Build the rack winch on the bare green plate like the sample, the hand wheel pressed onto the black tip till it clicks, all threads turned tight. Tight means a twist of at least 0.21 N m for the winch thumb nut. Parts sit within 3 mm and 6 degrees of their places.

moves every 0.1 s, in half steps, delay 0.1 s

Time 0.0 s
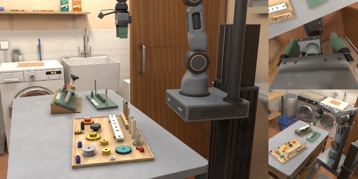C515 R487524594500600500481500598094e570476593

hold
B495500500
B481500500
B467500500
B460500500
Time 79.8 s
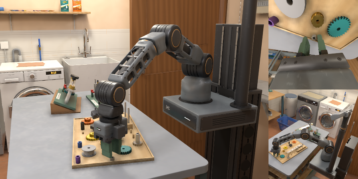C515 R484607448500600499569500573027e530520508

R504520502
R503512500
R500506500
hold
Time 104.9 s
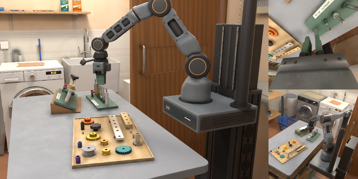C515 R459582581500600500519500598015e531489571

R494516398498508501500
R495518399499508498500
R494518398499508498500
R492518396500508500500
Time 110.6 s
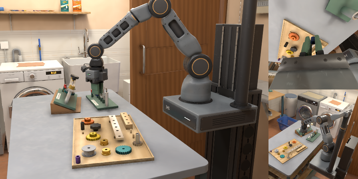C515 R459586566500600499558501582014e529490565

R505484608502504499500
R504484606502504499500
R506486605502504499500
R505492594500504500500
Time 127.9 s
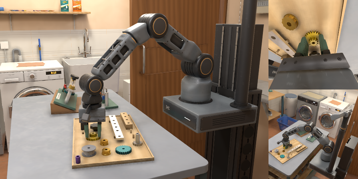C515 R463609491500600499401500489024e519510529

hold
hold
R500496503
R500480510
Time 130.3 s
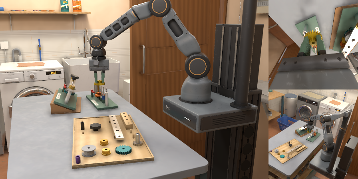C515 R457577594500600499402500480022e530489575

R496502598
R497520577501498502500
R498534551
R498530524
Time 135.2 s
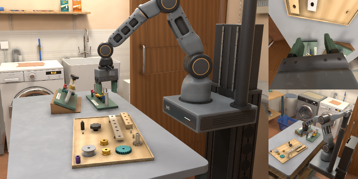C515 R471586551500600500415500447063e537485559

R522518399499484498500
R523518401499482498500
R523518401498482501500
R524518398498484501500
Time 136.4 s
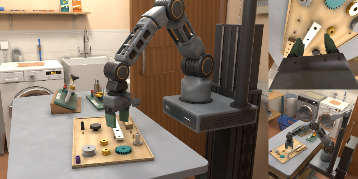C515 R488599481500600500443500418063e535496527

R520522410500484500500
R517524425499488498500
R512524449497492500500
R505522476498496501500
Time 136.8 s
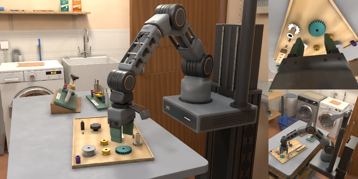C515 R492603466501600500451500413063e535504517

R500514493
hold
R500500500
hold
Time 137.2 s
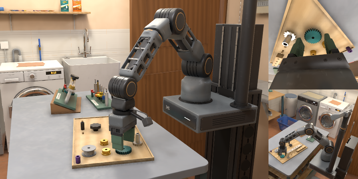C515 R492606464500600499452500412063e535506516

hold
R501512502
R501524502
R501526502
R500520500
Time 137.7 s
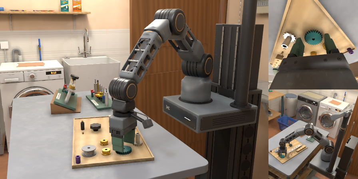C515 R493609464500600499452500412063e534507515

R500512500
hold
hold
R500500503500498500460
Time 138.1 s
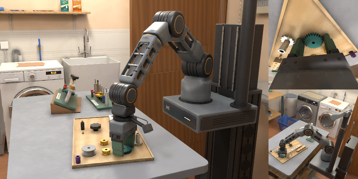C515 R493611464500600499452500412063e533508515

R498500501500498500460
R500498500500500500460
R500500500500500500460
R500500500500500500460
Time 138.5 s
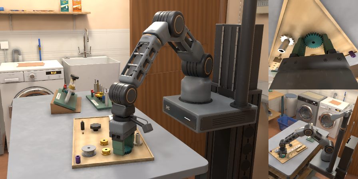C515 R492611464500600499452500412049e533508515

R500500500500500500490
R500496503500500500490
R497478510500502500490
R494456522
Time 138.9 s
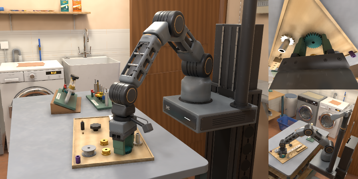C515 R492610464500600499452500412048e534507516

R488450554500504500500
R480456584502506499500
R477466599502506499500
R476476602500506500500
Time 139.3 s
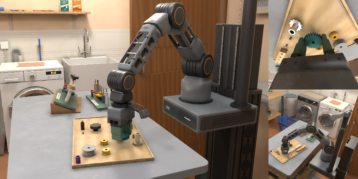C515 R489600478500600499449500414048e535497527

R476480605500508500500
R476480605502508499500
R474480606502506499500
R474482606500506500500
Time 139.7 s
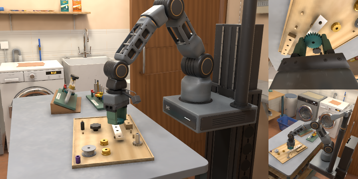C515 R484596501501600499445500417048e536490539

R476482605501508502500
R476482605503508500500
R476482605502506499500
R473482605500506500500
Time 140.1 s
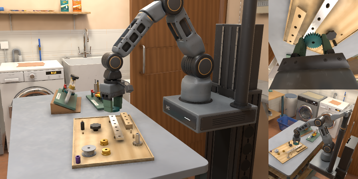C515 R478591527501600499440500420048e537486550

R474482606501508502500
R476480605503508500500
R474480606502506499500
R474482606500506500500
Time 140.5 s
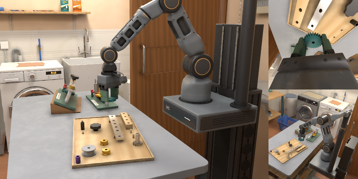C515 R473588547501600499436500423048e537485559

R474482606501508502500
R474480606503508500500
R475482603502506499500
R473484605500506500500
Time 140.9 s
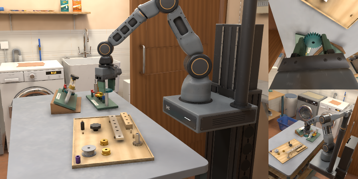C515 R467583573501600499431500427048e536486568

R474486606501508502500
R475490603501508502500
R478506588502506499500
R483522568502504499500
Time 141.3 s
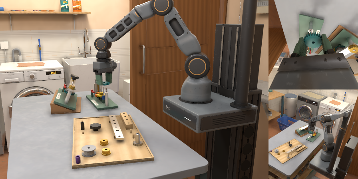C515 R462582595500600499428499431048e531489576

R490524537
R497518512501502502500
R500512503
hold
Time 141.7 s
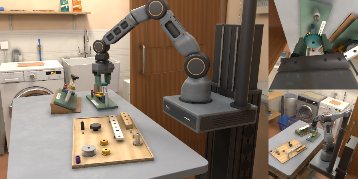C515 R460586600500600500426500432048e528492579

hold
hold
R503502498
R503506498
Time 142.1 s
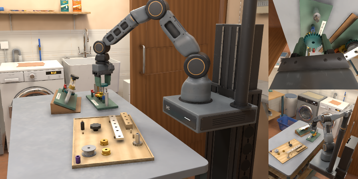C515 R460586600500600499426500432048e528492579

R502508499
R500512500
R500518500
R502526499
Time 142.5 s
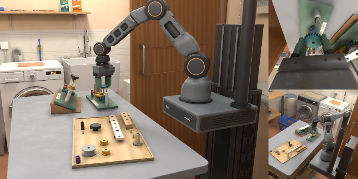C515 R461589600500600499426500432048e527493579

R502540499
R500548500
R500538500
R500522500
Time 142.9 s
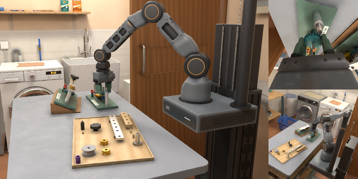C515 R461598600500600499426500432048e524496580

R502512499
R500506500
R500502500
hold
hold
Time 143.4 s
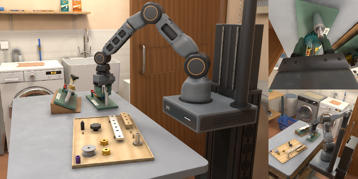C515 R461599600500600499426500432048e523496581

R500502500500500500510
hold
hold
hold
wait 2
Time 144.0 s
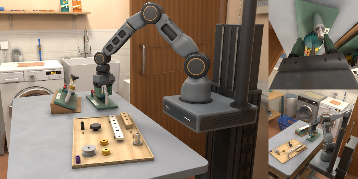C515 R461600600500600499426500432058e523497581

R500486500
R500460500
R499436488500502500500
R498420467498508501500
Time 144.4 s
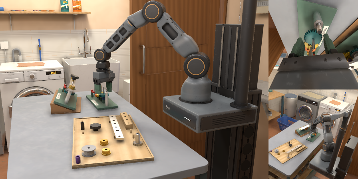C515 R461590598500600499425499433058e526493579

R497426440497516500500
R497450415497522500500
R494474398497526502469
R496492391497528502500
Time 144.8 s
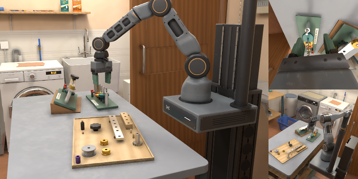C515 R460580579498600498415497447058e532488571

R497504392496528501500
R495510389494528502500
R495514389494528502500
R496516391496528501500
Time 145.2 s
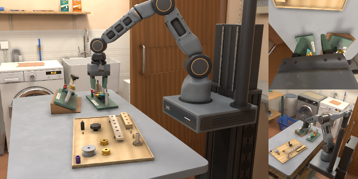C515 R459582557497600495407495464035e532487563

R496516394496528501500
R496516394494528502500
R496516394494528502500
R495514392494528502500
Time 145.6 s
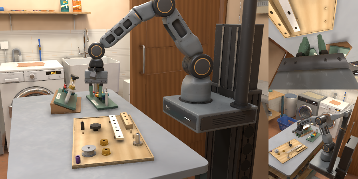C515 R459586531494600493401493488027e530490554

R496516394494528499500
R495516392494528499500
R495516392493528500500
R496516391493528500500
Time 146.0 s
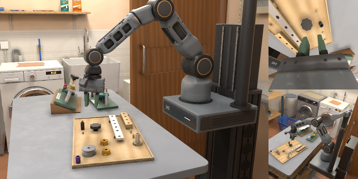C515 R458589507493599490401494510027e527495543

R496514394493528500500
R495516392493528500500
R496516394494528499500
R496516394494528499500
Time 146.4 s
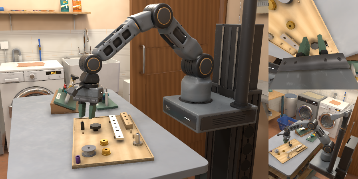C515 R457592483491599488405495531027e524503532

R495516392493528500500
R496516394493528500500
R496516391492528499500
R496516394493528498500
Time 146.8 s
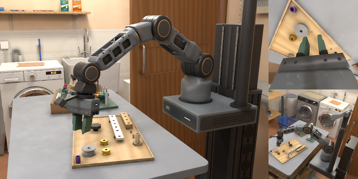C515 R456596458489598485414498551027e521516520

R494518402494526499500
R495522419494520499500
R497524442494514499500
R497522470496508501500
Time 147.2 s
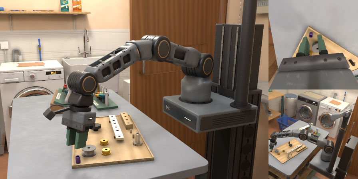C515 R456601443488598484422501563027e520534510

R497514490
R499506498
hold
hold
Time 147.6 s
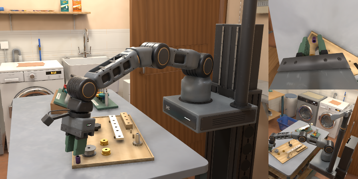C515 R456602442487598483422501563027e520537510

hold
R500510500
R499522498
R499524498
R500520500
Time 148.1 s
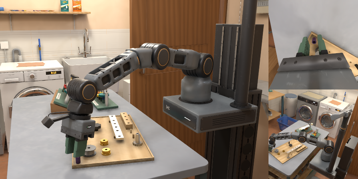C515 R456606442487598483422501563027e520539509

R500518500
R500518500
R500510500
hold
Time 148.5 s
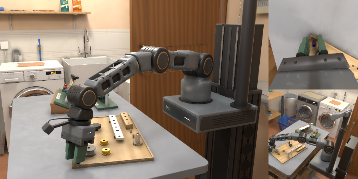C515 R456609442487598483422501563027e519541509

hold
R500500500500500500473
hold
hold
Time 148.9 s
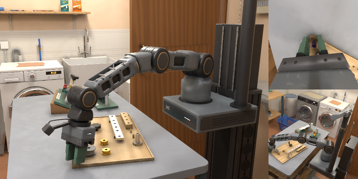C515 R456609442487598483422501563021e519541509

hold
hold
hold
R500496500
R501474504
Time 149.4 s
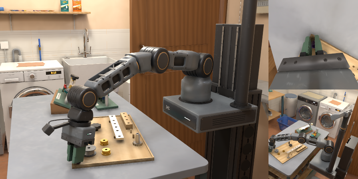C515 R456609442487598483422501563013e519541509

R499452516
R499446548500502500500
R499452583
R501466602502504499500
